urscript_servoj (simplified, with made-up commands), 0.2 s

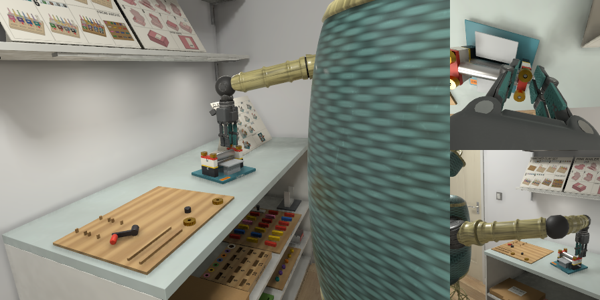R joints 105 44 69 82 -78 -80 33, 870 -317 118, 1 1 -100, 4 -100 -1, 31. Torso joints 622. Base. Camera -102 480 395, 76 -60 -24, -63 -77 -7
servoj([1.8315, 0.7700, 1.1959, 1.4277, -1.3556, -1.4035, 0.5703])
rq_move(185)
set_torso([0.622])
set_base([0.000, 0.000, 0.0000])

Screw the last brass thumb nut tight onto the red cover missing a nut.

servoj([1.8178, 0.7739, 1.2177, 1.4276, -1.3652, -1.4158, 0.1304])
set_base([0.000, 0.000, -0.0002])
